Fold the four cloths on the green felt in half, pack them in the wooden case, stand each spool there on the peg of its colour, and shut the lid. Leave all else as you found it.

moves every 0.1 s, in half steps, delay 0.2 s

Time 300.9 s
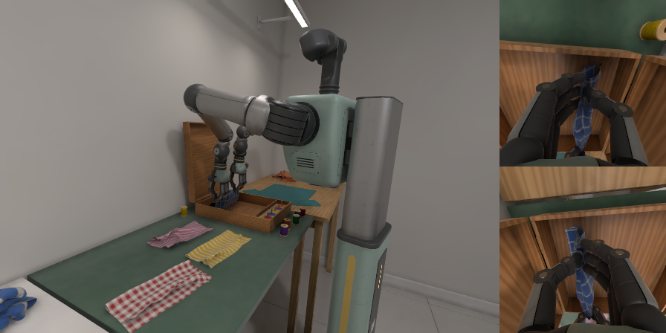C510 R488584572495600503588506454000t500490645i523505647m500508645r477506646e557476579 L467588532495600503411495546000t500510644i523495646m500492645r477497646e454478467

R534534478497500495500 L532526479
R533534481497500495500 L533528481498500496500
R527532484 L527524484
R520526487 L520520487
R515520490 L515516490
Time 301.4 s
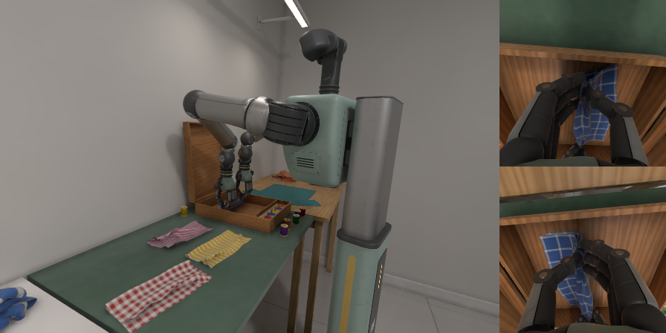C510 R498593567500600500589500454000t500490645i523505647m500508645r477506646e559480581 L476596526499600500411499546000t500510644i523495646m500492645r477497646e454483468

R512514492 L510510493
R506506495 L506504495
hold
hold
hold
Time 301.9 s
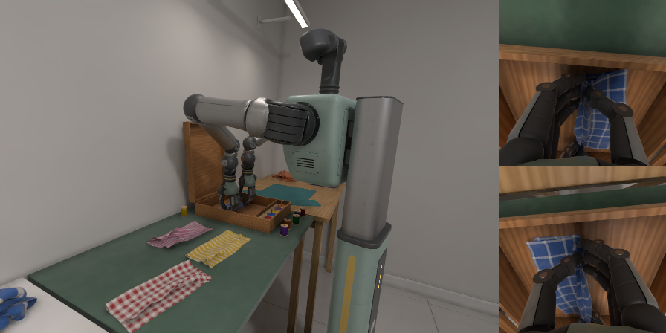C510 R501599564500600500589500454000t500490645i523505647m500508645r477506646e560484582 L480600525500600500411500546000t500510644i523495646m500492645r477497646e454486469

hold
Rt500498500i500505500m500502502r500504501 Lt500502501i500495500m500498502r500493500
Rt500494500i500508500m500506502r500507501 Lt500506501i500491500m500493502r500490500
Rt500489500i500511500m500511502r500510501 Lt500511501i500488500m500489502r500487500
Rt500488500i500512500m500512500r500511500 Lt500512500i500488500m500488500r500487500
Rt500488500i500512500m500511500r500512500 Lt500512500i500488500m500489500r500488500
Rt500489500i500512500m500510500r500512500 Lt500511500i500488500m500490500r500488500
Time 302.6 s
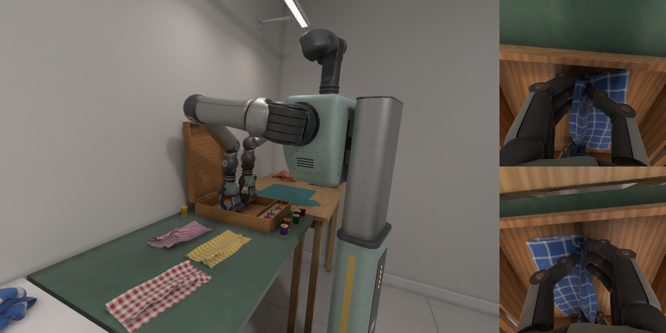C510 R501599564500600500589500454014t500484645i523514647m500515647r477513647e560484582 L480600524500600500411500546014t500516645i523486646m500485647r477486646e454486469

Rt500491500i500509500m500508500r500509500 Lt500508500m500492500r500491500
Rr500506500
Rt500497500 Lt500503500
Li500499500
hold
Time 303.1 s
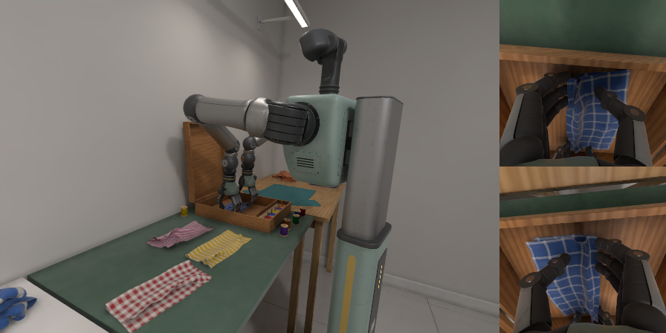C510 R501599564500600500589500454039t500471645i523527647m500528647r477527647e560484582 L480600524500600500411500546038t500528645i523473646m500472647r477473646e454486469

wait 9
R502496499 L501496497
hold
R501496497
hold
hold
R504486495t500502500i500498500m500498500r500498500 L504486495t500498500i500501500m500502500r500501500
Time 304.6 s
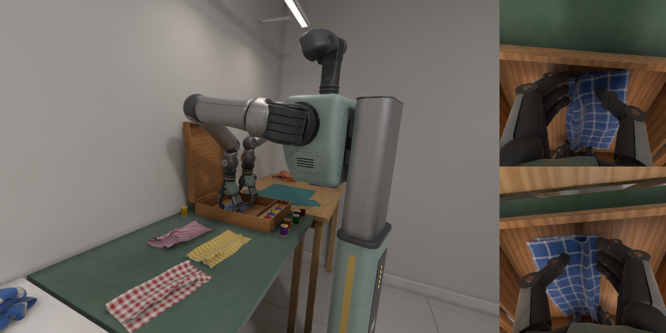C510 R501598565500600500589500454040t500470645i523528647m500528647r477528647e560483582 L480599524500600500411500546040t500530645i523472646m500472647r477472646e453486468

R507474492i500499500 L508474494m500501500
R508460489500502500500t500510498i500495499m500495499r500494499 L509460495500502500500t500491497i500504499m500505499r500504499
R508452489500504500500t500502500i500498500m500498500r500498500 L504452495500504500500t500498500i500502500m500502500r500502500
R506446490t500506498i500496499m500496499r500496499 L501446497t500495499i500502500m500503500r500502500
R502448490500504500500t500498500i500500501m500501500r500501500e506468495 L499448498500504500500t500502501i500500501m500500501e503464492
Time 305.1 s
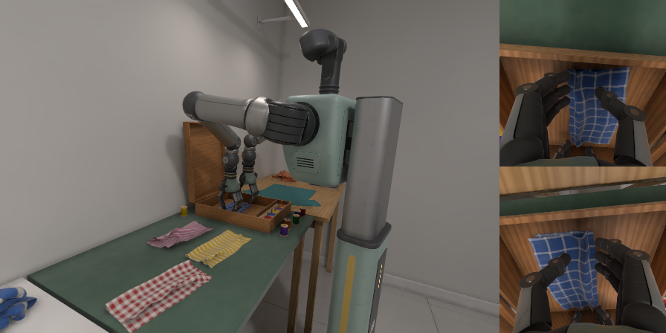C510 R502593563500600500588500453035t500473645i523526646m500526647r477526647e562480582 L481595524500600500412500547036t500527645i523474646m500474646r477473646e453483467

R496454488500510500500m500501500 L492454497500510500500e504462491
R493458486500516500500t500497501 L485458497500516500500m500499500e500470487
R489468483500516500500 L477466494500516500500e496480484
R486472482499514498500 L471472492500514500500e496480484
R490482485499512498500 L474482493500512500500e495488487
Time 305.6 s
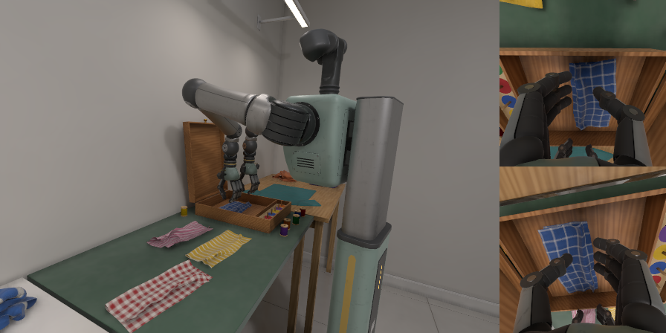C510 R502579561499600500583501445033t500474644i523525647m500525646r477525646e564472581 L479580523500600500417500555033t500526645i523475647m500475647r477475646e453472463

R493486490500508500500 L479486495500508500500
R497492495 L491492496500504500500
hold
hold
hold
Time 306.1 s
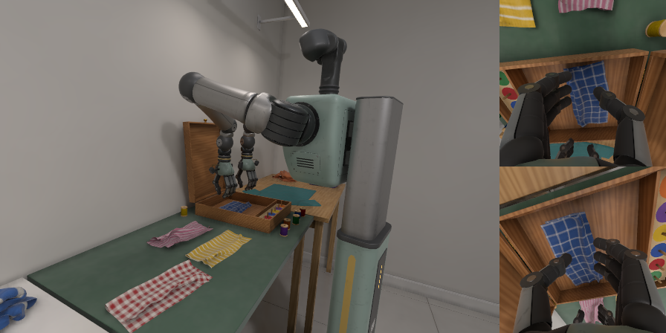C510 R500576558500600500579500439034t500474645i523525647m500525646r477525646e563471580 L473577522500600500421500561034t500526645i523475647m500475647r477475646e452470460

hold
hold
B500502508
B500505523
B499508540
B499511553
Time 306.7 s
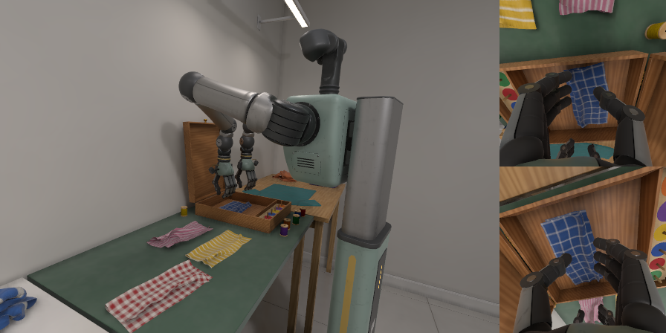C510 R498576557500600500580500440034t500474645i523525647m500525646r477525646e561471580 L472577521500600500420500560034t500526645i523475647m500475647r477475646e452470459

B498514563
B498514565
B498514567
B499513561
B499511554
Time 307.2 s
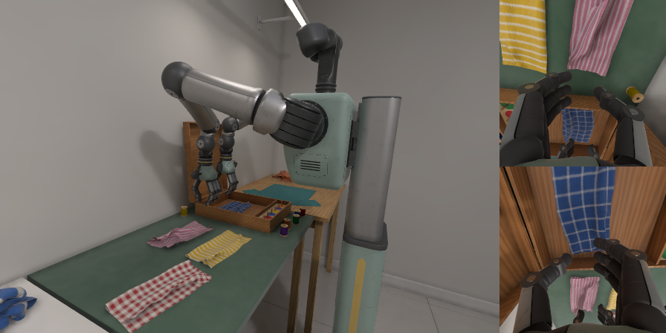C510 R472576531500600500591500459034t500474645i523525647m500525646r477525646e532471569 L455577490500600500409500541034t500526645i523475647m500475647r477475646e449470428

B499508540
B499505526
B500502511
hold
hold
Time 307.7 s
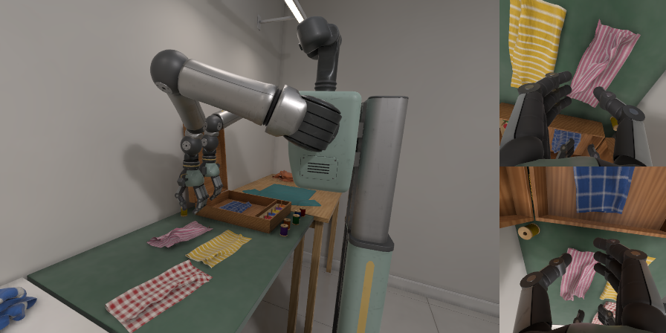C510 R458576509500600500597500474034t500474645i523525647m500525646r477525646e508471554 L448577466500600501404500526034t500526645i523475647m500475647r477475646e452470401

hold
hold
hold
hold
hold
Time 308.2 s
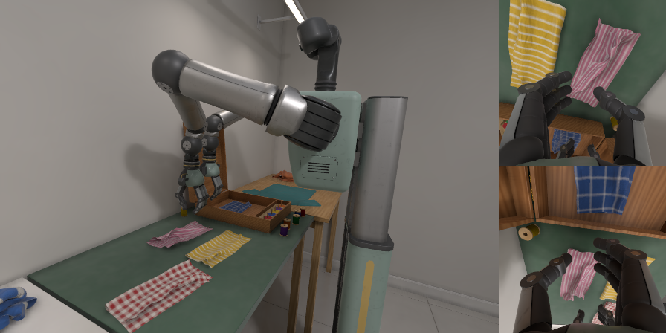C510 R459576510500600500597500474034t500474645i523525647m500525646r477525646e508471555 L448577468500600500404500527034t500526645i523475647m500475647r477475646e452470402

R501498497i500498499 L499498498i500501500m500501500r500499501
R493500490500504500500 L487500493500504500500
R484502481500506500500t500505499i500496499m500498500r500498500 L471504488500508500500t500496499i500503499m500502499r500502500
R475504473500510500500t500501500i500499500m500499500r500499500 L457510482500510500500t500499500i500502500m500501500r500502500
R468508469500514500500t500503500i500499500m500498500r500498500 L449514479500514500500t500497500i500502500m500502500
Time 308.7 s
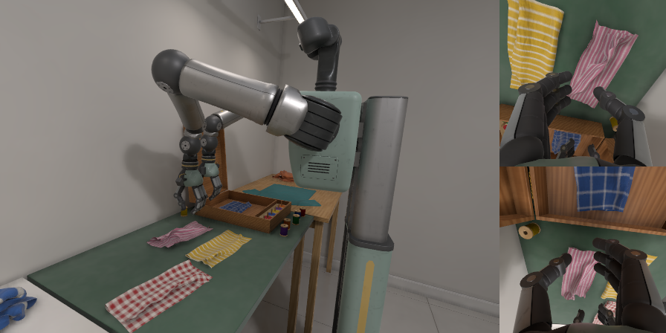C510 R457576509500600500596500472034t500474645i523523646m500525646r477525646e507471554 L446577467500600500404500529033t500526645i523475647m500475647r477474647e452470401

R468514469500514500500t500509498i500496499m500495499r500495499 L448518482500514500500t500493498i500504499m500504499r500504499
R472516472501514502500t500501500i500500501m500500501r500499500 L450522486500514500500t500499500i500501500m500501500r500501500
R475520474501514502500t500498501i500501501m500500501 L452524486501516502500t500502500i500499500
R475524477500514500500 L456526489501516502500
R477530478500512500500 L458530493500512500500
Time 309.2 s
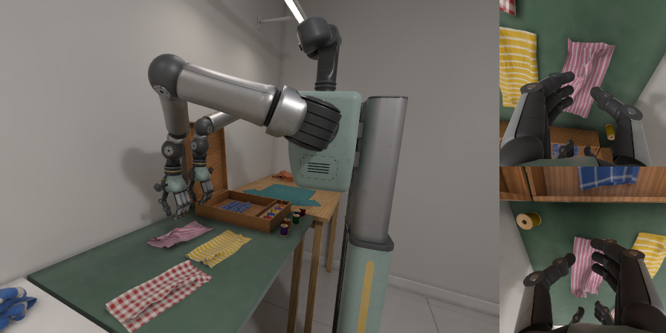C510 R449580501500600500592500460026t500479644i523521646m500522647r477521646e500475546 L431582462501600500409501541026t500522644i523479646m500478646r477477646e451472400

R479536482498510501500 L461534493499510498500t500501501e493542517
R485540488497510499500 L469534496499508498500e493544513
R488540490499508498500 L477534499500506500500
R492532493500506500500 L482526500500504500500
R497524495500504500500 L490518498
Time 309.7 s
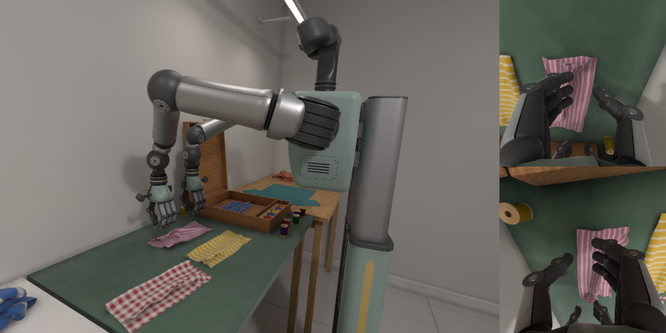C510 R443589496502600499587498451029t500476645i523522647m500523647r477522646e494483539 L420591460502600499413502550029t500525645i523477646m500478646r477477647e450481402

R500510496 L497508499
R502502499
Le499510503
R503498501
hold
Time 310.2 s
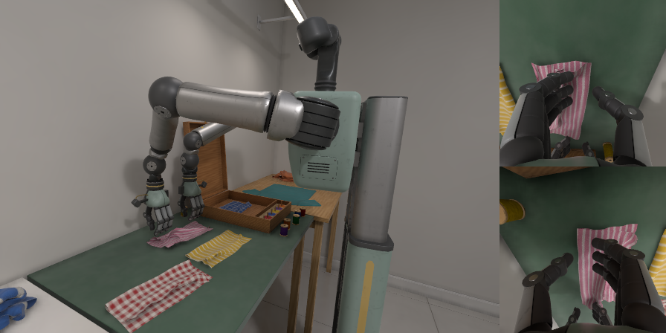C510 R442594495502600499586498449029t500476645i523522647m500523647r477522646e493487536 L418595460502600499414502551029t500525645i523477646m500478646r477477647e449484404

R502498499
hold
L501496502
hold
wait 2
R504504498500502500500t500501500 L503504501t500498500r500501500
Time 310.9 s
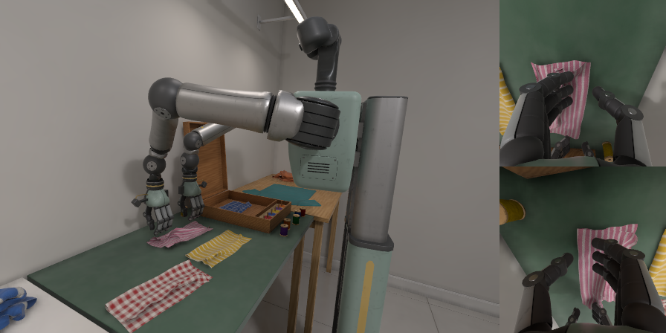C510 R442594495502600499586498449029t500476645i523522647m500523647r477522646e493487536 L418595460502600499414502551029t500525645i523477646m500478646r477477647e449485404

R504510500500504500500 L504510503t500495499i500502500m500502500r500503500
R504516500500506500500 L503516505499498498500t500498500i500501500m500501500r500502500
R504518500500506500500 L501518506499496498500t500497499i500502500m500501500
R504520500499504498500 L502520504t500501500i500501500
R503520501500504500500 L503520501498498501500
R502518499 L503518501
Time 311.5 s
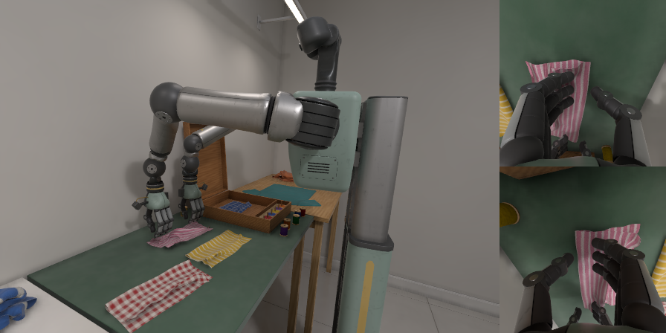C510 R442597495502600499584497446029t500477645i523522647m500523647r477522646e492490536 L418598462503600499413503550025t500522645i523478646m500479646r477479647e449488406

R503516501 L504514500
R503512501 L502510499
R502508499 L502506499
L502502499
hold
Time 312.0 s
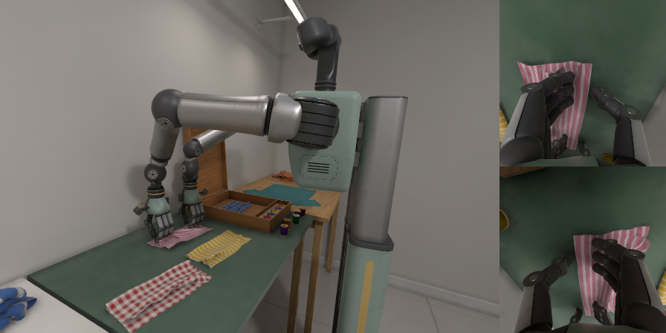C510 R442603495502600499583497444028t500477645i523522647m500523647r477522646e492493535 L418603462503600498413503549026t500522645i523479646m500479646r477479647e449491408

Rm500499500
hold
Rt500502500i500497500m500497500r500499501 Lt500499500i500501500m500501500r500502500
Rt500505500i500494500m500494500r500496501 L502500499t500496500i500504500m500504500r500505500
R503500501t500505500r500495500 Li500504500r500505500e498514501
Rt500505500i500494500m500494500r500494500 Lt500496500i500504500m500504500r500505500
Rt500505500i500494500m500494500r500494500 L504500498t500496500i500504500m500504500r500505500
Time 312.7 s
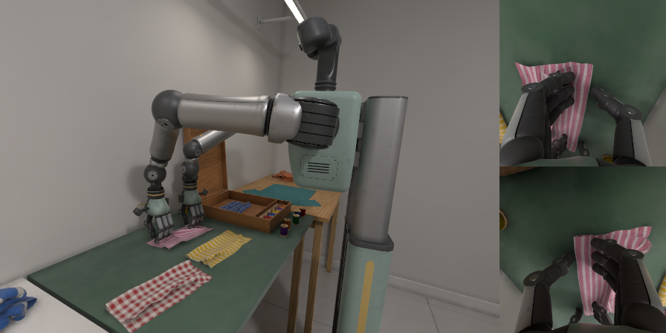C510 R442603495502600499583497444025t500478645i523520647m500520647r477521647e492493535 L418603462502600498413503549024t500522645i523480646m500480646r477481647e449491408

Rt500505500i500494500m500494500r500494500 Lt500496500i500504500m500504500r500505500
R502500499500500500500t500505500i500494499m500493499r500494499 Lt500496500i500504500m500504500r500505500
Rt500501499i500498499m500498499r500498499 Lt500496500i500505500m500504500r500504500
Rt500511496i500494498m500493498r500494498 Lt500496500m500504500
Rt500519491i500489496m500489496r500489496 Lt500500501i500499500m500499500r500501500
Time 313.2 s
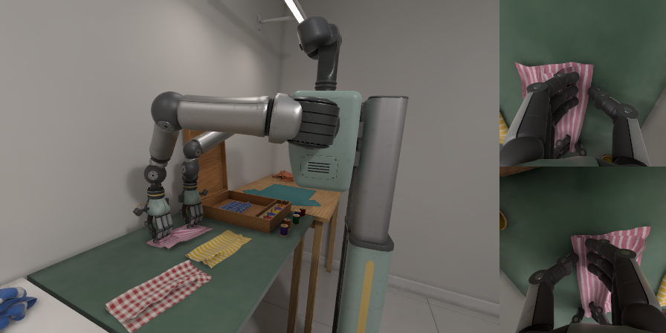C510 R442603495502600498583497444010t500485645i523512647m500513647r477513647e492493535 L418604462502600498413503549013t500516645i523486646m500486646r477488647e449493408

Rt500522488i500488495m500487495r500488495 Lt500493497i500503499m500503499r500505498
Rt500516492m500490496r500492497 Lt500484493i500508497m500508497r500510496
Rt500512494i500497499m500490496r500498499 Lt500479489i500512495m500512495r500512495
Rt500508496i500501501m500491497r500501501 Lt500484492
R503500501t500506498i500503503m500492498r500502502 Lt500489495i500504499m500509497r500504499
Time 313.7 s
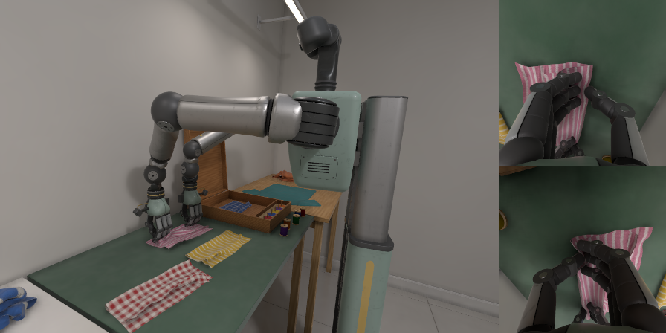C510 R442603495502600498583497444000t500494642i523500642m500510646r477502642e492493535 L418604462503600498413503549002t500509643i523491646m500490646r477494645e449493408

Rt500504499i500504502m500493498r500503502 Lt500492496i500500501m500509497r500501500
Rt500502500m500494499 Lt500494498i500498502m500508498r500500501
Rt500501500i500503501m500495499r500502501 Lt500496499r500499501
Rt500499500r500503501 Lt500498499i500497501m500506498r500498501
Rt500499501i500502502m500496499 Lt500500501i500497501m500506498r500498501
Rt500499501i500502501m500497499r500502501 Lt500501501i500497502m500505499
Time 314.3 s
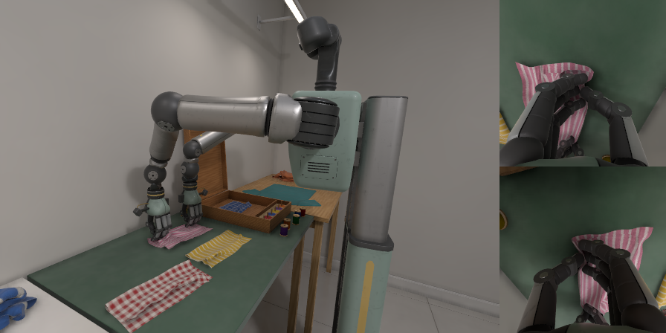C510 R442603495502600498583497444000t500493643i523504645m500510647r477505645e492493535 L418604462502600498413503549000t500505642i523497644m500489646r477499644e449493408

Rt500499501 Lt500502501i500497501m500504499r500498501
Rr500501501 Lt500502501i500498501r500498501
Lt500502501m500503499
Rt500499500 Lt500502501i500499501
Lt500502501m500502500r500499501
hold
Ri500501501 Lt500502501m500501500r500499501
hold
Rm500499500 Lt500497499m500507496
Rr500501500
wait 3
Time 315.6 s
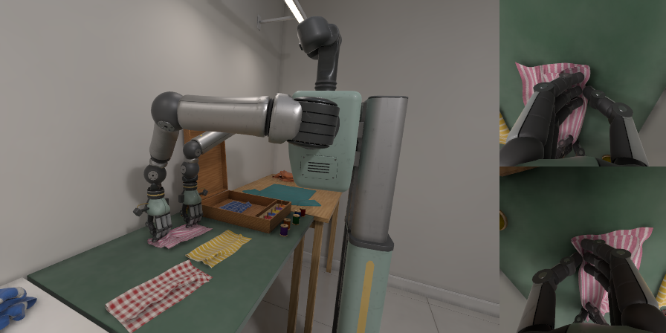C510 R442603495503600498583497444000t500490644i523506646m500508647r477508646e492493535 L418604462502600498413503549000t500509644i523493646m500492646r477495646e449493408

hold
hold
hold
hold
hold
Rt500504499m500494496
hold
hold
Rt500503499
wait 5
R504496498 L504496500
R504490495 L506490499
R503484494501498502500 L506484499503500501500
R504480495 L508480498
R506478495501498502500e500482500 L511480499501500502500
R507478496 L509480500
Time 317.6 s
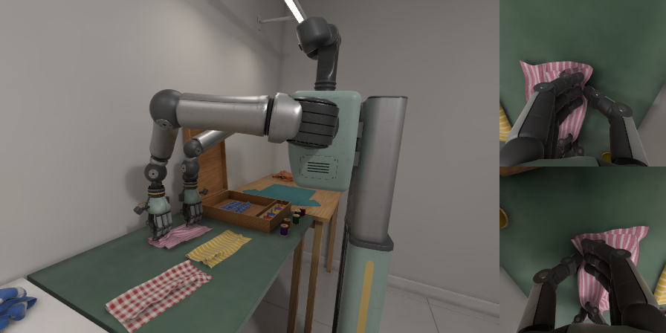C510 R442601495502600499583498445000t500491644i523507647m500508646r477508646e492492535 L419602462502600499413502549000t500509644i523493646m500492645r477495647e449491406

R505482497 L506482499
R504486500 L505486497
R504488498 L507488496
R504490498 L505492497501500502500
L504494498
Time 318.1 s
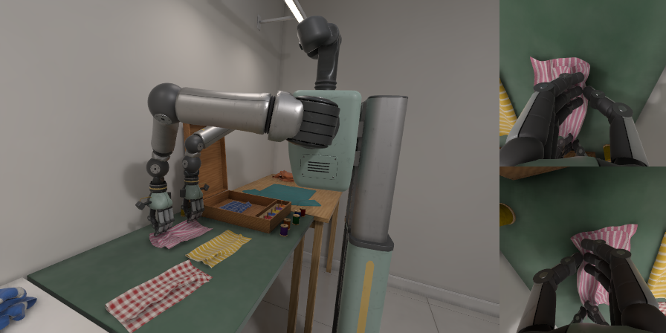C510 R443597494501600499584498445000t500491644i523507647m500508646r477508646e492488536 L420597462502600499413502549000t500509644i523493646m500492645r477495647e449488404

hold
hold
hold
R502498499501500502500
R502496499
R506488499500498500500 L507488496
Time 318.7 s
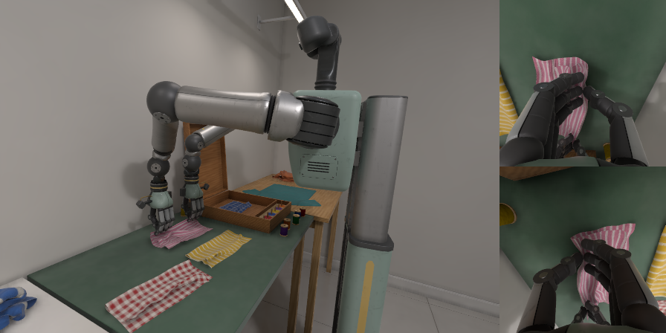C510 R444596494501600500584499445000t500491644i523507647m500508646r477508646e493488536 L421597461501600500413501549000t500509644i523493646m500492645r477495647e449487403

R512478496500496500500 L513476495
R515464494501496502500 L517464493500498500500
R520456494501496502500 L522458491500496500500
R520456494500494500500 L524454490
R518456495500494500500 L524456490501498502500
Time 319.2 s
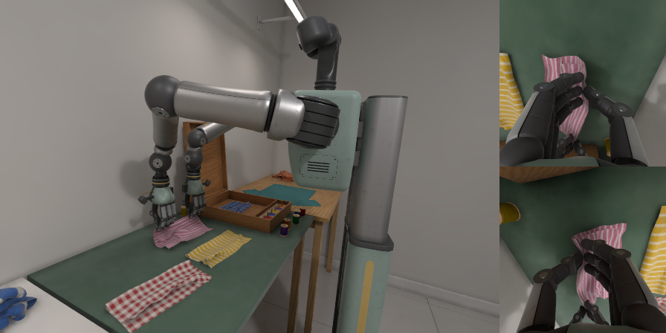C510 R446590493500600500585500448000t500491644i523507647m500508646r477508646e494485538 L423591460501600500412501548000t500509644i523493646m500492645r477495647e449484401

R518456495500494500500 L523456493501496502500
R518454495500494500500 L522456491
R518454495500496500500 L523454493500496500500
R516456496500496500500 L525454492
R516456496500494500500 L525454492499496498500
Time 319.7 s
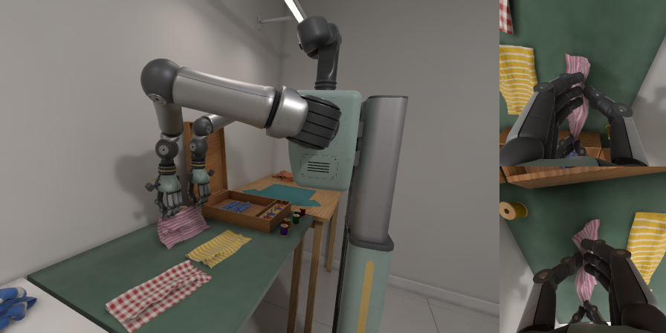C510 R450578492500600500588500452000t500491644i523507647m500508646r477508646e497477541 L429579458500600500411499545000t500509644i523493646m500492645r477495647e449477394

R516456496500494500500 L525456492499496498500
R514456497500494500500 L525456492500496500500
R514458497499494498500 L525456492
R514462497 L521462493500498500500
R511468499500496500500 L520470494500496500500
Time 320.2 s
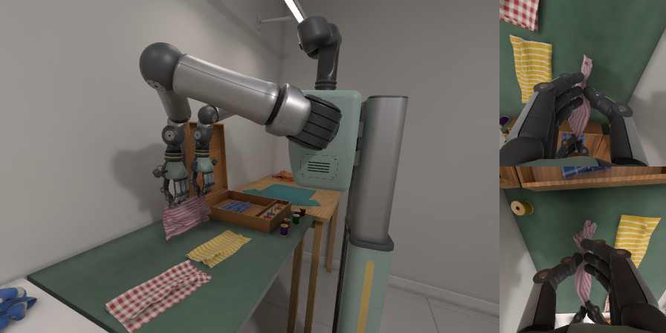C510 R454566491500600500590500457000t500491644i523507647m500508646r477508646e500470543 L436567456500600500409500542000t500509644i523493646m500492645r477495647e451470388

R507474501 L516476496e512482501
R506482499500498500500e509490495 L512482498e512480505
R506490499 L506488499e507488505
L503494501499500498500
R502500499 L502500499
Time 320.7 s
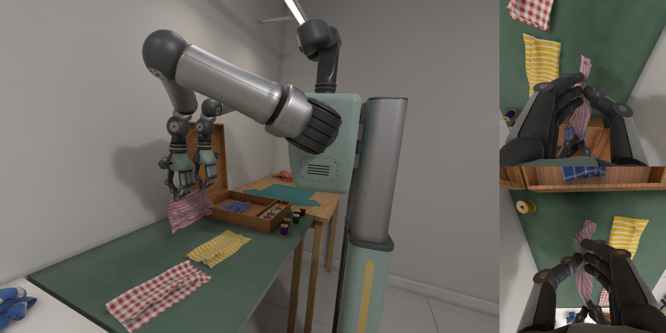C510 R456560491500600500591500460000t500491644i523507647m500508646r477508646e503466544 L439560455500600500408500540000t500509644i523493646m500492645r477495647e454465386

hold
hold
hold
hold
hold
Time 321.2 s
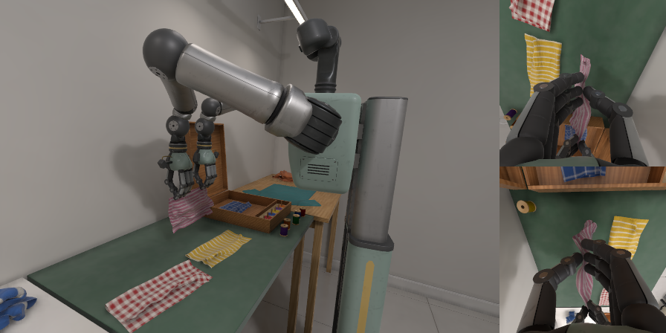C510 R456560491500600500591500460000t500491644i523507647m500508646r477508646e503465544 L439560455501600500409501540000t500509644i523493646m500492645r477495647e454464386

hold
hold
hold
hold
L503498501501500502500
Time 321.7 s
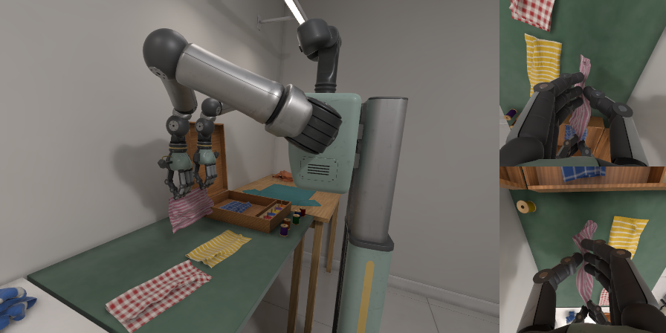C510 R456560491500600500591500460000t500491644i523507647m500508646r477508646e503465544 L439560455501600500408501540000t500509644i523493646m500492645r477495647e454464386

hold
L504498498 B500500499
B500498491
B500495477
B499492461
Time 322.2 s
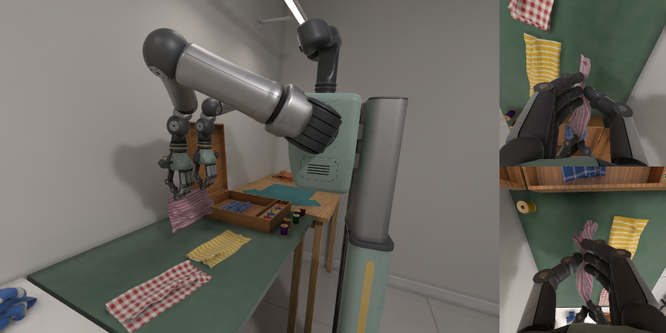C510 R456560491500600500591500459000t500491644i523507647m500508646r477508646e503465544 L440560455500600500409500541000t500509644i523493646m500492645r477495647e454464386

B498489448
L505498506 B498487438
B498486433
B498486434
B498487439
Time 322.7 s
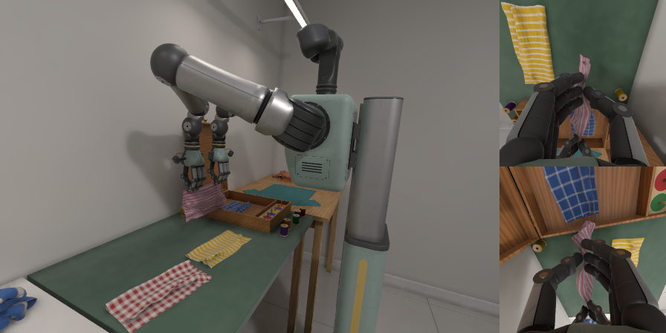C510 R470560516500600500582500443000t500491644i523507647m500508646r477508646e523465557 L447560484500600500418500557000t500509644i523493646m500492645r477495647e449464410

B498489446
B499492458
B500495474
B500498490
hold
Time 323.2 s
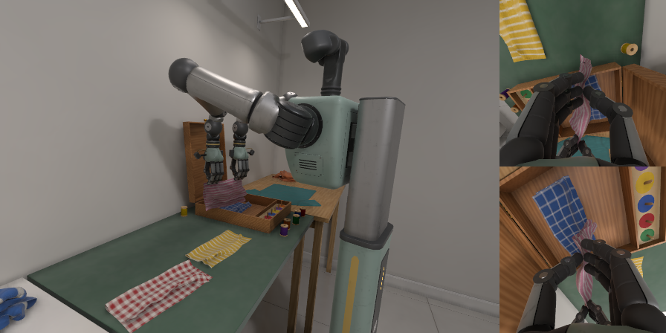C510 R491559540500600500569500428000t500491644i523507647m500508646r477508646e553465570 L462560513500600500431500572000t500509644i523493646m500492645r477495647e449464442

hold
hold
hold
hold
hold
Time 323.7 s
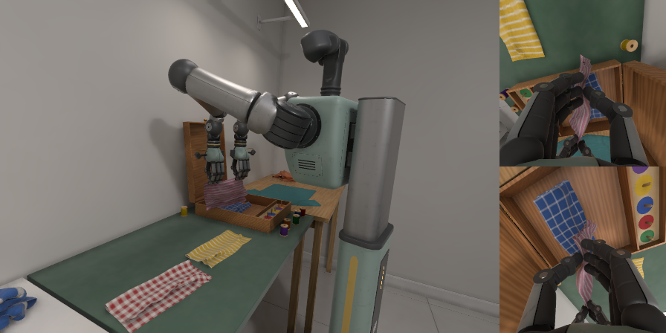C510 R491560540500600500569500428000t500491644i523507647m500508646r477508646e555465571 L462560513500600500431500572000t500509644i523493646m500492645r477495647e449464444

hold
hold
hold
hold
R512496505500498500500 L514496502500498500500
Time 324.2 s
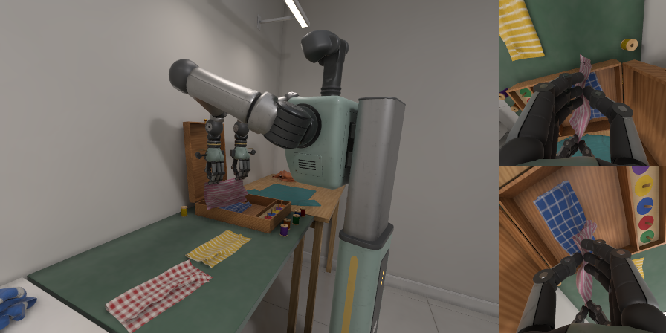C510 R491560540500600500569500428000t500491644i523507647m500508646r477508646e555465571 L462560513500600500431500572000t500509644i523493646m500492645r477495647e449464444

R522492511500494500500 L528492506500494500500
R532490519500492500500 L540490508500492500500
R539490523500490500500 L550490510500490500500
R540492520500488500500 L552492509500488500500
R539494518500488500500 L553492506500488500500e518486527
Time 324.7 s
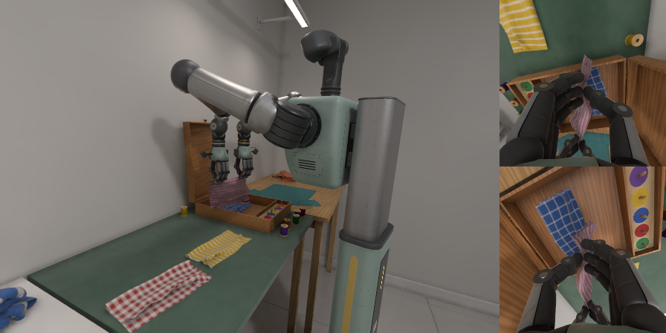C510 R496558543500600500572500431000t500491644i523507647m500508646r477508646e559464573 L468559515500600500428500569000t500509644i523493646m500492645r477495647e450463446

R540494516500488500500 L550494506500488500500e525476526
R539494514500488500500 L551496503500490500500e521484523
R539498509500490500500 L551498498500490500500
R538500508502490499500 L551498498500488500500
R539500505502490499500 L553502497500488500500
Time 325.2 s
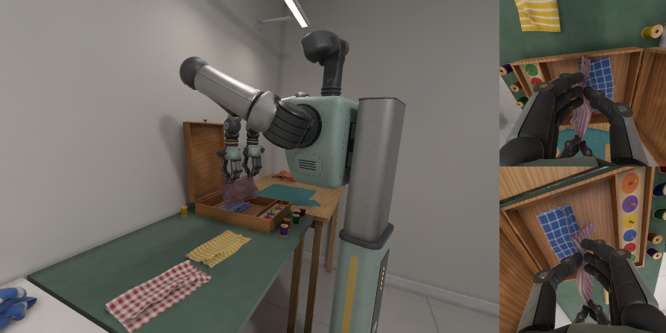C510 R507557548500600500580500440000t500491644i523507647m500508646r477508646e570463578 L483558517500600500421500561000t500509644i523493646m500492645r477495647e454460452

R540502504500490500500 L555504494500490500500
R544506502500488500500 L559506492499490498500
R543508500500488500500 L556508491499490498500
R537510497500490500500 L547510491500490500500
R531514495499490498500e517504507 L539514489500490500500
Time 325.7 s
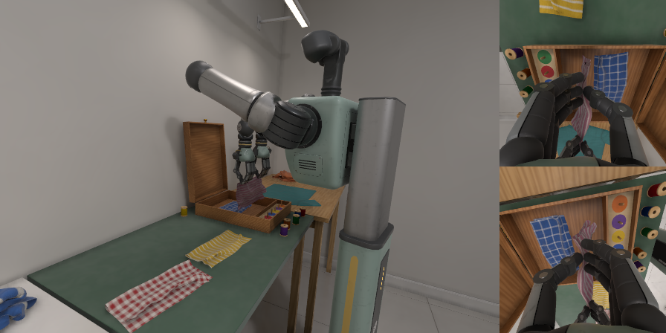C510 R518558550500600500586500448000t500491644i523507647m500508646r477508646e579464582 L498559516500600500415500552000t500509644i523493646m500492645r477495647e458461459

R525522492e510504506 L530520489502492499500
R519528493500498500500e504514507 L522528491
R516534492 L516534492
R511534494 L511536494500500500500
R506530495 L507530496
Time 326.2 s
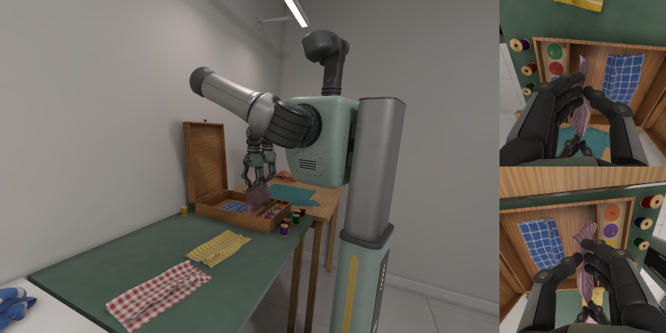C510 R525564550500600500588500453000t500491644i523507647m500508646r477508646e584466584 L506565514500600500411500546000t500509644i523493646m500492645r477495647e459464464

R504522495 L504522495
R504510495 L500510496
R503502496 L500502496
hold
hold
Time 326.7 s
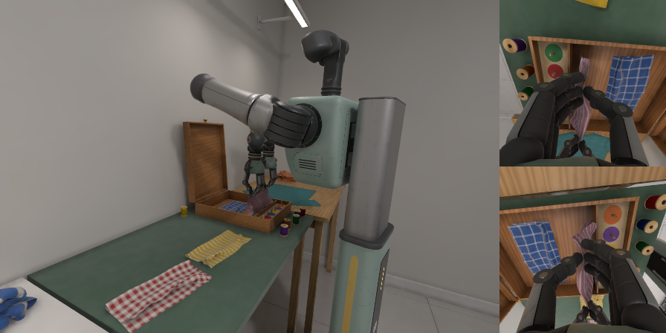C510 R526571549500600500588500453000t500491644i523507647m500508646r477508646e583470585 L508572514500600500411500546000t500509644i523493646m500492645r477495647e459469467

hold
hold
hold
L498500496
hold
L501500497
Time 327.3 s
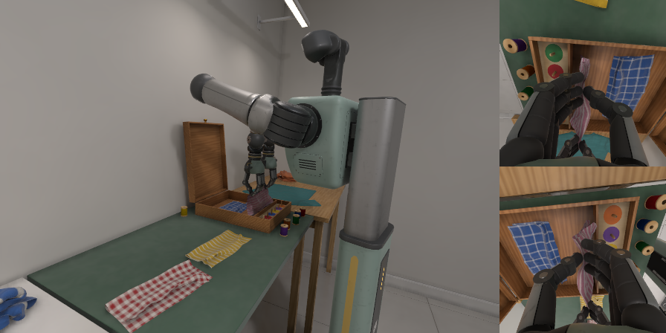C510 R526571549500600500588500453000t500491644i523507647m500508646r477508646e583470585 L508572514500600500411500546000t500509644i523493646m500492645r477495647e459469467

hold
hold
R499508498 L499508498
R496518500 L496518500
R492526502 L492526502e501512506
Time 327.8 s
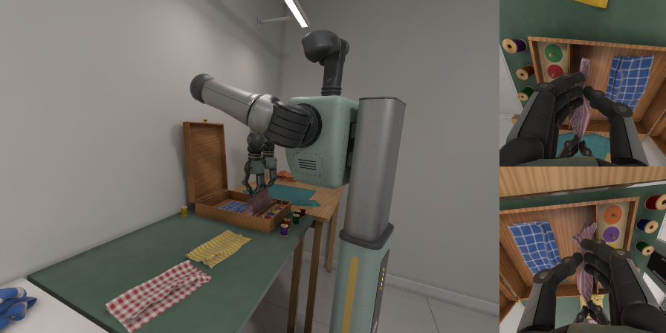C510 R526571549500600500588500453000t500491644i523507647m500508646r477508646e583470585 L507572514500600500411500546000t500509644i523493646m500492645r477495647e459469467

R487532505 L487530505
R481532507 L484532508
R480530510 L478532509
R479528511 L476528510
R476528510 L477528512
